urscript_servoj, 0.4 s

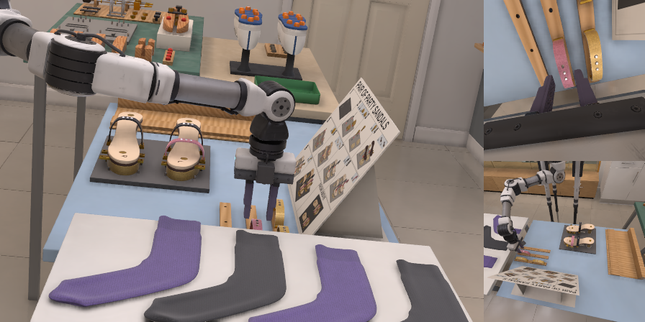R joints 56 90 -99 77 -88 81 -68, 816 -182 81, 0 0 -100, 100 -2 0, 32. Torso joints 599. Base. Camera 662 -1574 687, 7 94 -34, 99 -4 12
servoj([0.9781, 1.5769, -1.7234, 1.3501, -1.5276, 1.4182, -1.1835])
rq_move(180)
set_torso([0.599])
set_base([0.000, 0.000, 0.0000])

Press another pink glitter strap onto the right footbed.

servoj([0.9689, 1.5445, -1.7489, 1.3368, -1.5525, 1.3848, -1.1960])
rq_move(236)
set_base([0.000, 0.000, 0.0001])
